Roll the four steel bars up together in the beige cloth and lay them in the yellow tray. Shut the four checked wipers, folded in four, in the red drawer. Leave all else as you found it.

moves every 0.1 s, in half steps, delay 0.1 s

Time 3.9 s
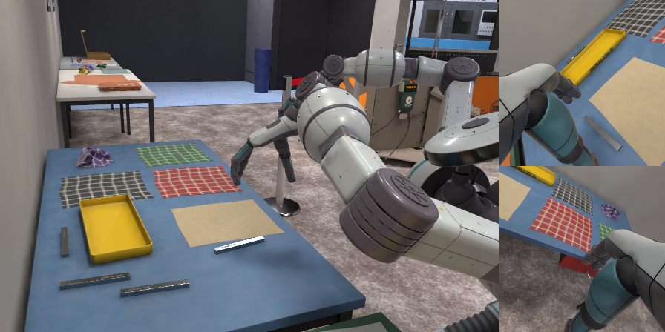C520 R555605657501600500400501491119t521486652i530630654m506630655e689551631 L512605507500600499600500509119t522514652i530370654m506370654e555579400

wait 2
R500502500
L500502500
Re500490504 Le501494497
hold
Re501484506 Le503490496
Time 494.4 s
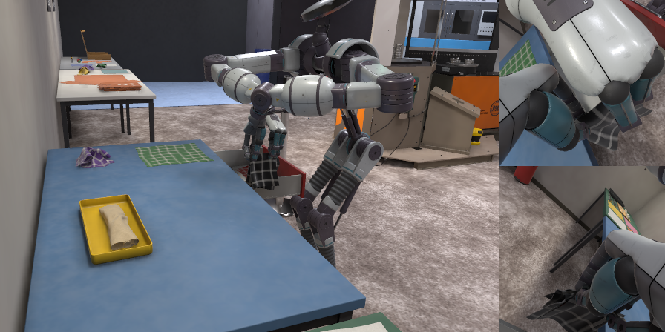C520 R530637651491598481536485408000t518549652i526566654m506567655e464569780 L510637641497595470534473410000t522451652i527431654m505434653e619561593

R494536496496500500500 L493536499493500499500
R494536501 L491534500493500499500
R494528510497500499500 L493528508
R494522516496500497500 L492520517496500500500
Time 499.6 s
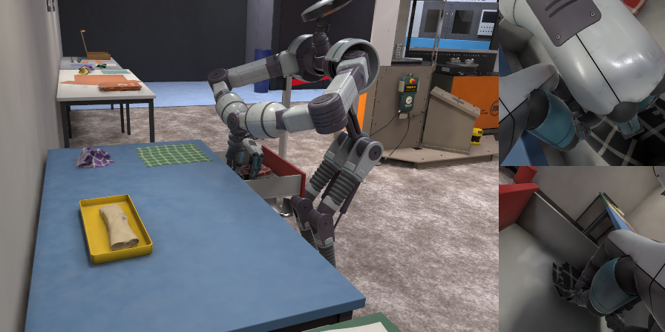C520 R513674690495595470535474410000t518549652i526566654m506567655e466591831 L492673682504588452533454418000t522451652i527431654m505434653e569583606

R493510519 L494510516
R494510516 L494510516e482502509
R495508513 L493508514
R494508516 L493508514
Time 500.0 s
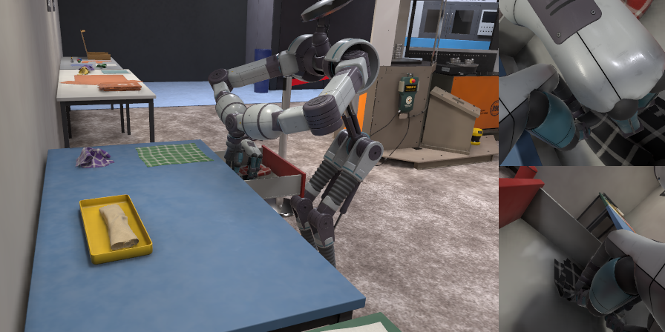C520 R512676694495595469535473410000t518549652i526566654m506567655e467592834 L491675685504587452531453417000t522451652i527431654m505434653e565584609

R494506516 L494508516
R494508516 L494508516
R495508513 L493506514
R495506509 L497504508
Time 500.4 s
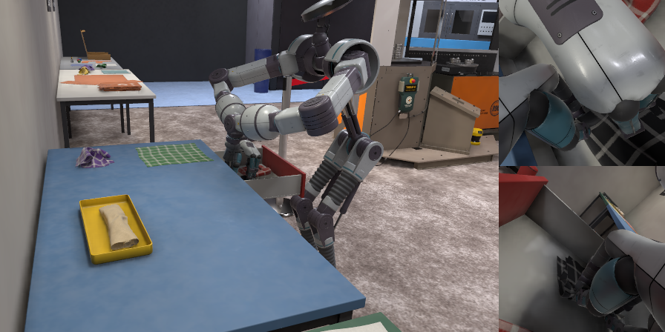C520 R510678697495595469535473410000t518549652i526566654m506567655e468591838 L490677688504588452531453418000t522451652i527431654m505434653e562585610

L499502503
R501500502
hold
hold
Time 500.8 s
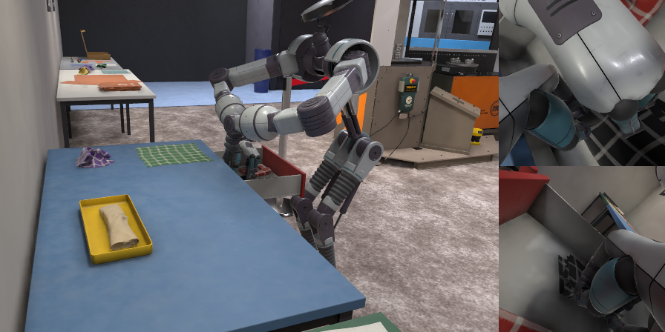C520 R510678698495595469535473410000t518549652i526566654m506567655e468591838 L489677689504588452531453417000t522451652i527431654m505434653e562586611

hold
R500500500t507524490i503482492m500492495 Lt502477491i502517493m501506497
R500498500499500498500t505509497i503495497m500501498 L500498500t501492496i502505497m501497499
R499498503t504491501i503510500m500512500 L498496501t499509501i502491500m500487501
R499498503497500499500t503484502i503515501m500515501 Lt498515501i501487500m500485501
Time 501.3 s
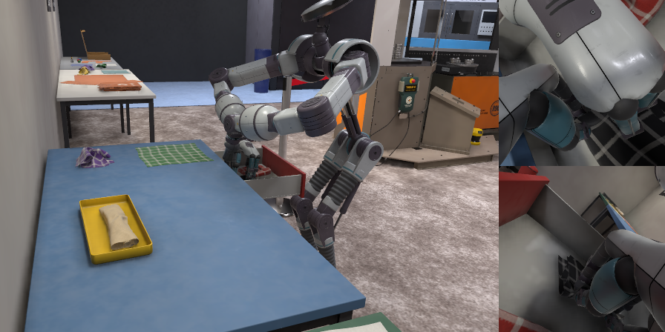C520 R510678698495595469535472410005t521546652i529571653m506573654e468591838 L489677689504588452531453417007t522454651i529428654m506426653e562586611

R499496503t502482502i502516501m500514501 L499498503t498518502i501486501m500487501
Rt500490501i501509501m500506501 L501498502t499510502i501493501m500494501
Rt500497500i500502500m500501500 Lt500503501m500499501
L500498500m500501500
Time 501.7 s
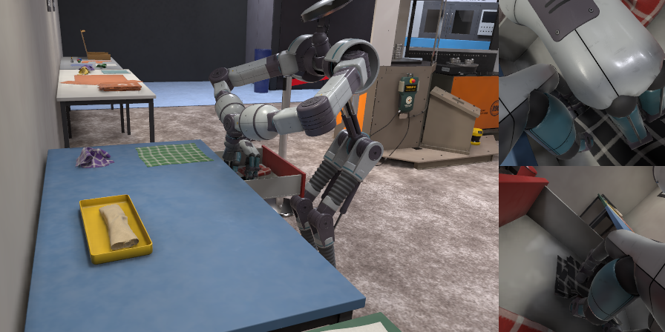C520 R510677699495595468535472411029t522533653i530583655m506583655e468591839 L489677689504588452531453417030t521468654i530417655m506417655e562585611

Rt500501500
hold
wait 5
R495498509 L497500508
R493498519 L493500519
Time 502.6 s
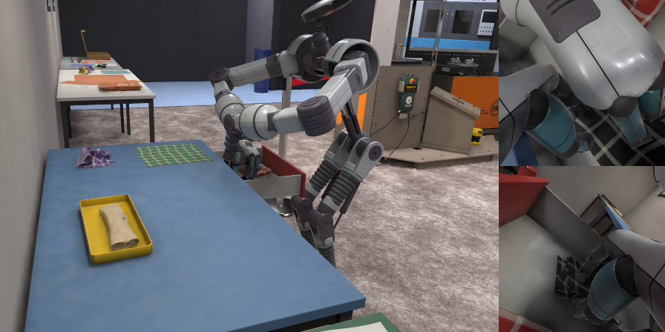C520 R509677699495595468535472411028t522534653i530583655m506582655e468590840 L489676690504588452531453417029t521467654i530417655m506418654e561586611

R492498521 L491500524
R492498521 L492498521
R491498522 L492498521
R492500521 L492500521
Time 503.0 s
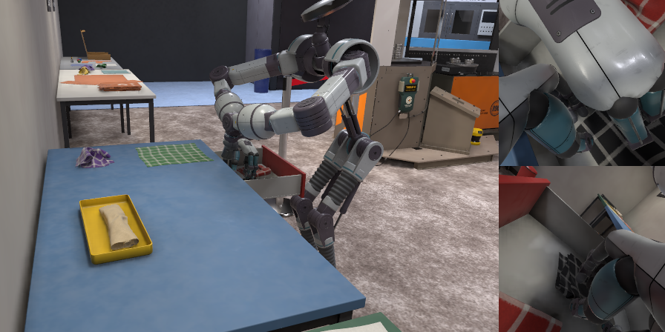C520 R508677704495595468534472411028t522534653i530582655m506582655e468588844 L487676694504587452531453417029t521467654i530417655m506418654e557587614

R492500521 L492500521
R492498521 L493496519
R496484515503500501500 L496484515504500503500e497492499
R501472511505500502500 L501472511509500505500e510486489
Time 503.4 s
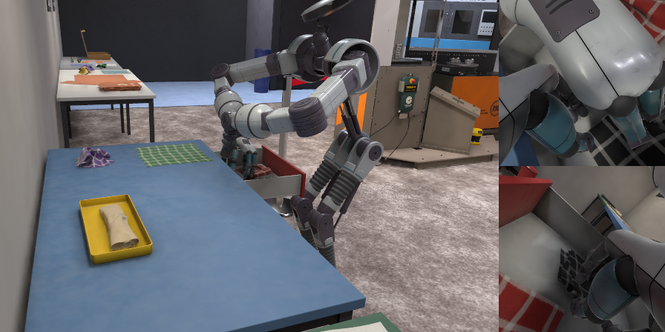C520 R506676708495595468534472411028t522534653i530582655m506582655e468584848 L486675699504588452531453417029t521467654i530417655m506418654e555587615

R502466508508500503500 L503464507513500505500e521486483
R504466509508500503500 L503466507513500505500e523490483
R502464508508500503500 L501464506513500505500
R502466510507500501500e486450489 L502466508513500505500
